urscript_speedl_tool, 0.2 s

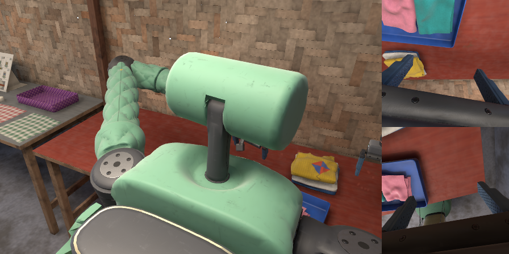R 617 602 733, 0 100 0, 87 0 -49, 110. L 224 594 889, 21 90 38, -76 -9 64, 110. Base. Camera 1644, 0 49 87, 100 0 0

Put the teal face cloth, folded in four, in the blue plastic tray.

halt
